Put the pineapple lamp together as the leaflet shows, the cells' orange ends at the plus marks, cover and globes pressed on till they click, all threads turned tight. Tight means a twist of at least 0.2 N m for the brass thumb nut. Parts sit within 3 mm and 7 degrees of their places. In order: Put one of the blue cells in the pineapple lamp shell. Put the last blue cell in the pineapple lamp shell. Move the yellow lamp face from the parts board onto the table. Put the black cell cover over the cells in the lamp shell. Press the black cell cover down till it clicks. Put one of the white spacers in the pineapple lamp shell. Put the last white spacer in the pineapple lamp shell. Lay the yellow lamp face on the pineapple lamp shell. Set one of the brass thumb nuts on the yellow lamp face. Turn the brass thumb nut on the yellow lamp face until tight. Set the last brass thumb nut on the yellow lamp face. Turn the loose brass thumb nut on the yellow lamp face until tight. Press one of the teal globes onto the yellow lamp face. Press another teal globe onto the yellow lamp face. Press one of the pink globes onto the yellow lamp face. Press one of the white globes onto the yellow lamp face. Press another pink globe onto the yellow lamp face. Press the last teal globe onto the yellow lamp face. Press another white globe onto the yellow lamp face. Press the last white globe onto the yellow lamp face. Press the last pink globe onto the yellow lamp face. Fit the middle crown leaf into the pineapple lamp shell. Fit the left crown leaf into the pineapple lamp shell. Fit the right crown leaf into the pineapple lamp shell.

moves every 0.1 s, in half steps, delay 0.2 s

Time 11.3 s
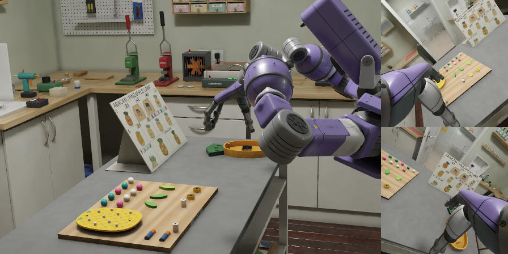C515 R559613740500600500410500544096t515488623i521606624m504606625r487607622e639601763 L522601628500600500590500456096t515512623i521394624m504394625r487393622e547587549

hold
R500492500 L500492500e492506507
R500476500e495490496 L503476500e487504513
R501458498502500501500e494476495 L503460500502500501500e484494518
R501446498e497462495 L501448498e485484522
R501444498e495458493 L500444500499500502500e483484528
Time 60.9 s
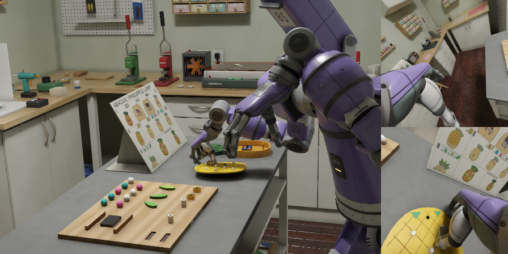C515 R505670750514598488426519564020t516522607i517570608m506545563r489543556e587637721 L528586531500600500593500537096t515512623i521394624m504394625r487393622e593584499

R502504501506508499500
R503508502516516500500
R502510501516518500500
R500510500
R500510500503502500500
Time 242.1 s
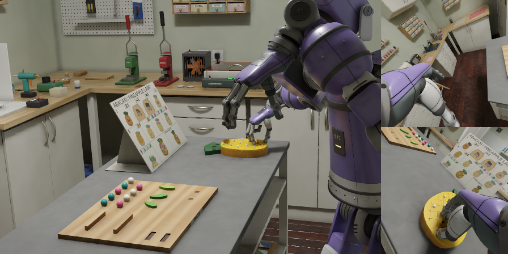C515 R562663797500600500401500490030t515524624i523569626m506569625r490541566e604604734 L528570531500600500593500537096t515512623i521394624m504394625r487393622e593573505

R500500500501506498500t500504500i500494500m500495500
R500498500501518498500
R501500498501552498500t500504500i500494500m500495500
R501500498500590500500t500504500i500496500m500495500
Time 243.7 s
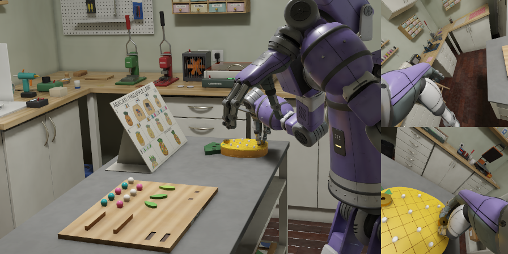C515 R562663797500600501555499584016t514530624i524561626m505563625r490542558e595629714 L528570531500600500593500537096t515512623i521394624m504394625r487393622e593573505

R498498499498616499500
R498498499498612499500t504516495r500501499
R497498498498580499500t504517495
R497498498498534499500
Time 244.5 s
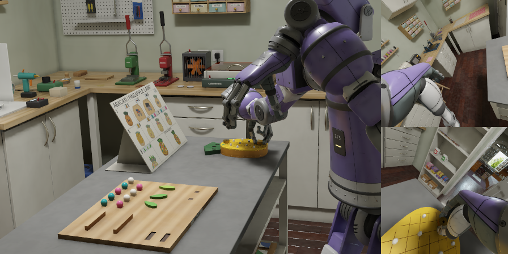C515 R562663797501600501600499493017t515530624i524562626m506562625r490543556e563614728 L528570531500600500593500537096t515512623i521394624m504394625r487393622e593573505

hold
R498498499
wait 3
R500498500500496500500t502511497i499493498m500494498
R500498500500484500500t500503500i500498500m500499500
R500498500500446500500t500499500i500501500m500501500e547548473
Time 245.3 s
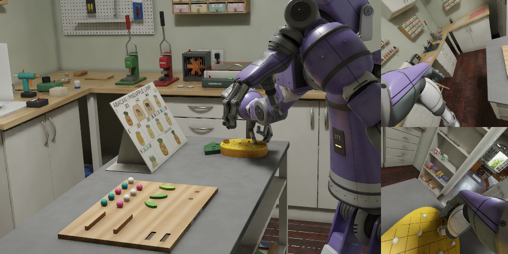C515 R562663797501600500600500493017t515530624i524562626m506563625r490543556e563614728 L528570531500600500593500537096t515512623i521394624m504394625r487393622e593573505

R500500500500408500500t500499500i500501500m500501500
R501502498500390500500t500498499i500502499m500502499
R501502498497386500500t500498500m500503500
R500500500497386500500t500496500i499506499m500505500r500499502e613528464
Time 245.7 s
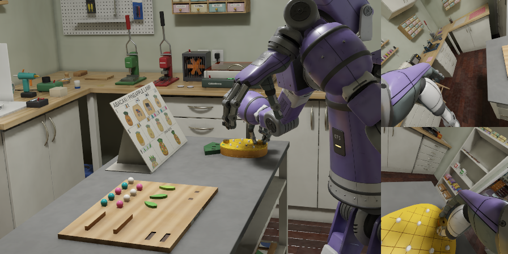C515 R562662797501600501593499538021t516528624i524564626m506564626r490543556e572622723 L528570531500600500593500537096t515512623i521394624m504394625r487393622e593573505

R500500500500384500500i499505500r500498506
R502500501502384501500t499498500r500498508
R502498501499386502500m501501500r500498506
R502498501499388502500r500499504
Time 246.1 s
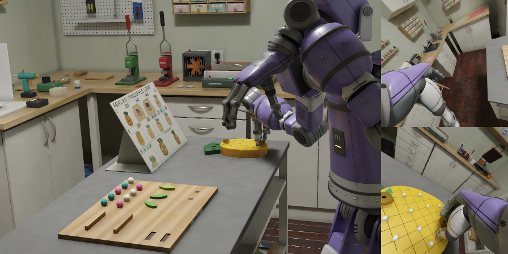C515 R562663797501600500545500589029t516525624i524569625m506569626r490542558e594630714 L528571531500600500593500537096t515512623i521394624m504394625r487393622e593573505

R500500503498386503500
R502500504498388503500r500500502
R502498504499392504500
R503498502500390503500
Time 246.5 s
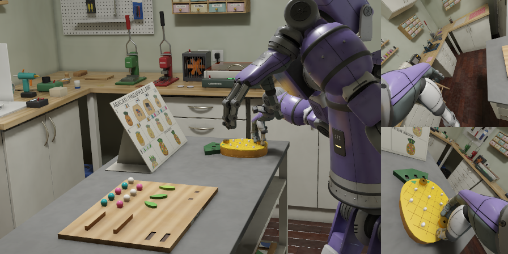C515 R562663796502600500457501590031t515524624i523570625m507570626r490540565e613623714 L528570531500600500593500537096t515512623i521394624m504394625r487393622e593573505

R502498504499392502500
R499498504499392502500
R498500503498392503500
R499498502499420502500
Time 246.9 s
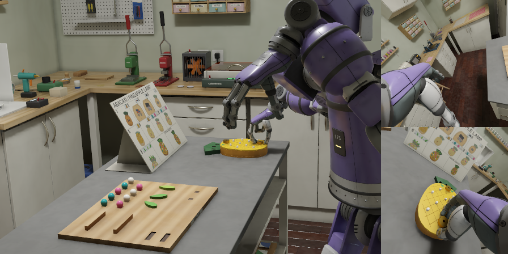C515 R562663797502600500406501535031t515524624i523570625m507570626r490540566e617611723 L528570531500600500593500537096t515512623i521394624m504394625r487393622e593573505

R499498502499462502500
R500500500
hold
Rt500501500i500499500m500498500
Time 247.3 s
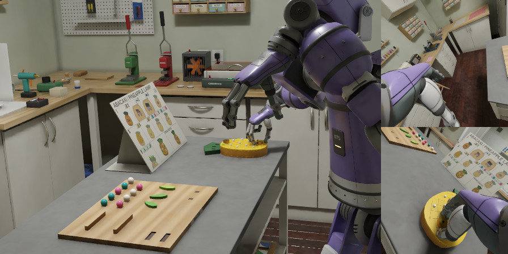C515 R562663797500600500401500490031t515524624i523570625m507570626r490540566e605603734 L528570531500600500593500537096t515512623i521394624m504394625r487393622e593573505

R499500502501504498500t500505500i500495500m500494500
R498498499501510498500
R500500497500542500500t500504500i500495500m500494500
R501500498500582500500t500499500i500495500m500496500e563546446
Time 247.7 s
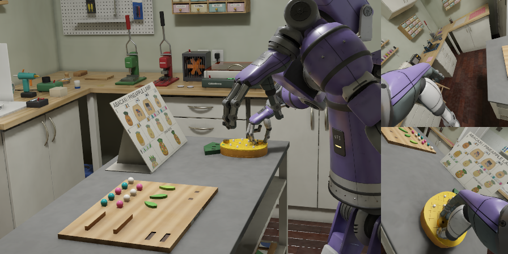C515 R562662797500600500400500491027t515525624i523568626m507567626r490540566e605603734 L528570531500600500593500537096t515512623i521394624m504394625r487393622e593573505

R501500498500604500500t501507498i500497499m500497498r500500499
R501500498502612501500t502520494i499492497m499491495r500500497e541560428
R500500500503610502500t504531488i498486494m499485492e511564437
R499500502502610501500t505530488i498485494m499485493r500500497
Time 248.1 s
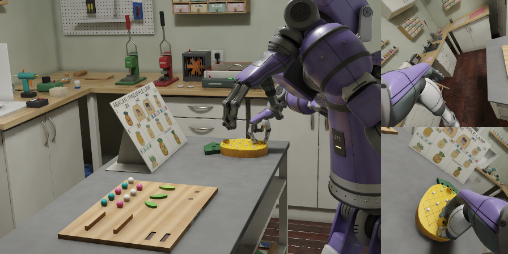C515 R562662797502600500412502547019t514529624i524563625m507563625r490540566e616610725 L528570531500600500593500537096t515512623i521394624m504394625r487393622e592573504

R499500502503612500500t506531487i497484494m499484493r500500497e461558462
R498498499502614501500
R500500500503616500500t505529488m499486494r500501497
R500500500501618498500t505527489i498485495m500487494
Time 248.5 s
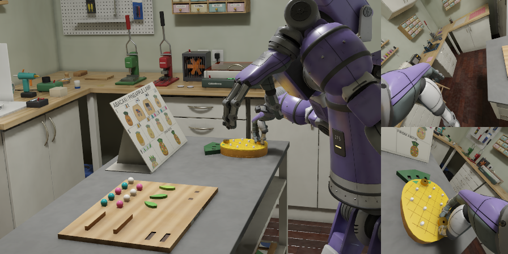C515 R562663797500600500469500595016t514531624i523563625m506562625r490540561e614622714 L528570531500600499593501537096t515512623i521394624m504394625r487393622e592573504

R500498500501616498500t504525490i499486495m500488495r500501497
R499500502501616498500t504524491i499487495m500489495r500501497
R497500500500616497500t503522492i498487496m500490496
R498500499500616497500t504521493i498489497r500501499e388464545
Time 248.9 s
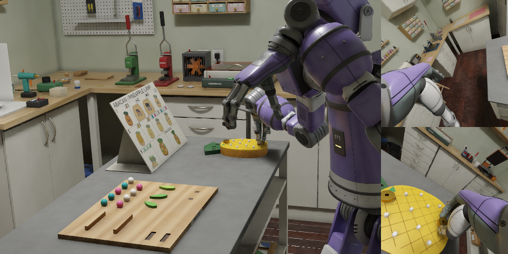C515 R562663797499600500549500587016t514531624i524563625m506561625r490541558e595630713 L528570531500600500593500537096t515512623i521394624m504394625r487393622e593573505

R500500500498618499500r500501499
R500500500500614500500t504520493
R498500499498592499500t503519494i498490497m499491497
R498500499500550497500t504518494
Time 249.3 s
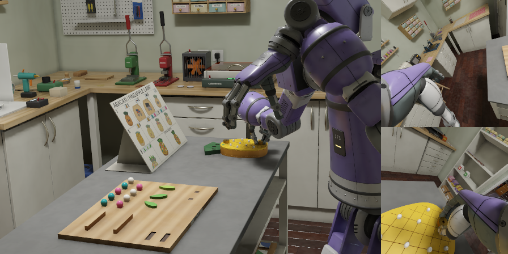C515 R562663797499600500597500525016t514530624i524562625m506562625r490543556e573624721 L528570531500600500593500537096t515512623i521394624m504394625r487393622e593573505

R498500499498516499500
hold
hold
R498500499500494500500t501510497i499494498m500495498
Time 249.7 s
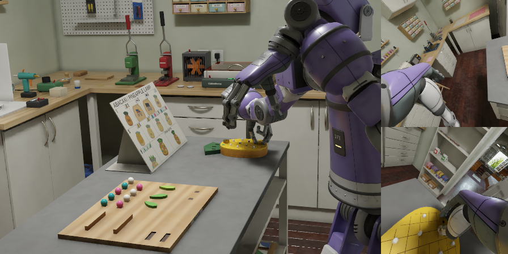C515 R562663797500600500600500493017t515531624i524563626m506562625r490543556e563614728 L528570531500600500593500537096t515512623i521394624m504394625r487393622e593573505

R498500499500482500500t500501500i500499500m500499500
R500500500500446500500t500499500i500501500m500501500
R500500500500410500500t499498500i500501500m500502500
R500500500500388500500t499498500i500501500m500502500e599568448
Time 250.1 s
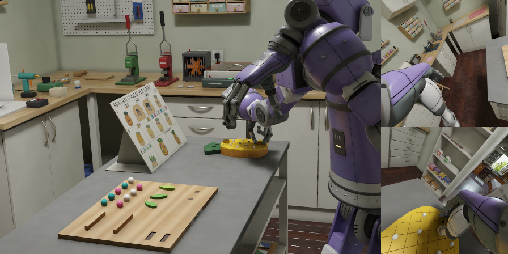C515 R562662797500600500600500498018t515530624i524564626m505562626r490543556e564616727 L528570531500600500593500537096t515512623i521394624m504394625r487393622e593573505

R500500500500384500500t499497500i500502500m500502500
R500500500500386500500t500496500i500504499m500505499r500499503
R502500501500384500500m501505499r500499505
R502498501499388502500i500502500r500499505e610496480
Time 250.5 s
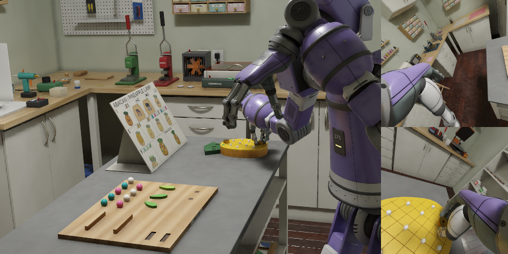C515 R561662797501600500570499571024t515527624i524567626m505565626r490543556e581628717 L528570531500600500593500537096t515512623i521394624m504394625r487393622e593573505

R502498501499386502500m501501500r500499506
R502498501499384502500r500499505
R502498501499384502500r500499504
R503500502499388502500
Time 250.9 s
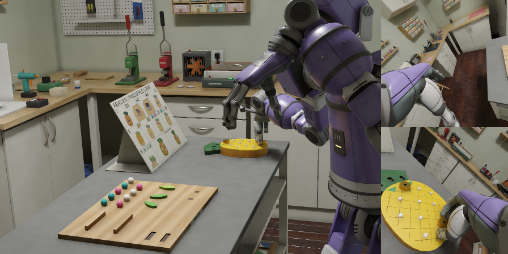C515 R561662796501600500507500600030t515524624i524570625m506570625r490541562e603629712 L528571531500600500593500537096t515512623i521394624m504394625r487393622e593573505

R503500502499390504500
R502498504498392503500e507448546
R499496504498390503500
R498498503499388502500
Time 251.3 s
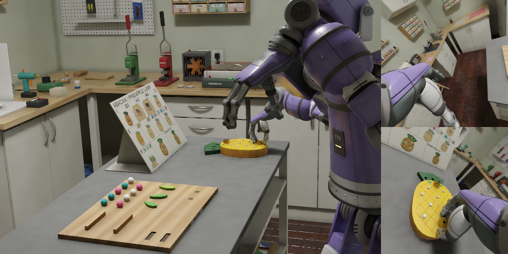C515 R562662796502600500433501574030t515524624i524569626m507570625r490540566e618617717 L528570531500600500593500537096t515512623i521394624m504394625r487393622e593573505

R500500503499392502500
R499498502499424502500
R497496500499464502500
R501498498500492500500
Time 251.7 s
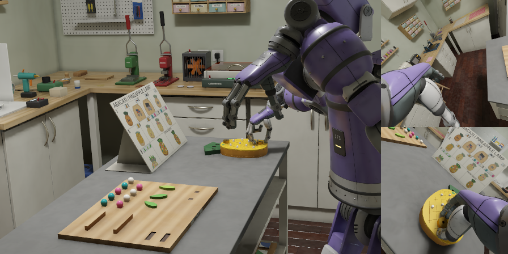C515 R562662797501600500400501506030t515524624i524569626m507570625r490540566e609607730 L528570531500600500593500537096t515512623i521394624m504394625r487393622e593573505

hold
Ri500498500m500499500
R500502503t500506501i500494500m500495500
Rt500509501
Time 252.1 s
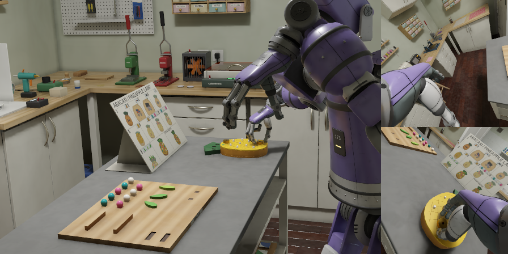C515 R562662797500600500401500490030t515524624i524569626m507570625r490540566e605604733 L528570531500600500593500537096t515512623i521394624m504394625r487393622e593573505

Rt500504500i500494500m500495500
Rt500499500i500496500m500495500
R500504500t501506498i499497499m500499499
R500506500500502500500t502520494i498492497m499494497r500500498
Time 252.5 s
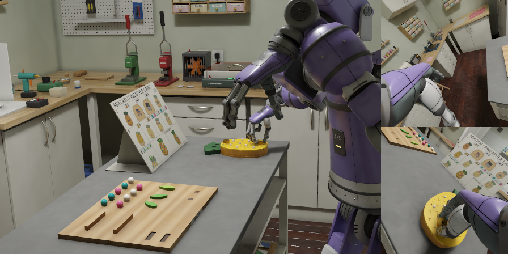C515 R562662797500600500401500490021t515529625i524564626m507565625r490540566e604604734 L528570531500600500593500537096t515512623i521394624m504394625r487393622e593573505

R500508500501528498500t503531488i498487495m499490495r500500497
R500508500501560498500t504532487i498485494m499489495
R501506498502580501500r500500497
R498506499502584501500t506529489r500500497
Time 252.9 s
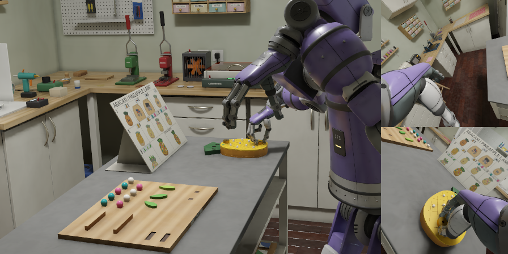C515 R562663797501600500400501503016t513531624i524563625m506561624r490540563e606605732 L528570531500600500593500537096t515512623i521394624m504394625r487393622e593573505

R498506499500586500500m500491496
R498508499499586502500t507527490i497486496m500491497r500501497
R498508499500586503500t507526490i497487496m500492497
R498508499502586501500t507525491i498488496r500501497
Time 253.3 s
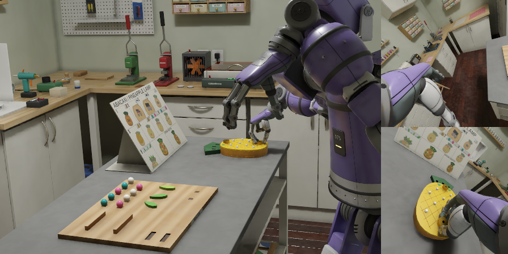C515 R562663797501600500414501551015t512531624i524562625m506561624r490540561e618612722 L528570531500600500593500537096t515512623i521394624m504394625r487393622e593573505

R497508500502568501500t507523492m500493497
R497508500500546500500i498488496r500501498
R497508500500532500500t507522493m500494498
R497508500500530500500i498489497r500501499
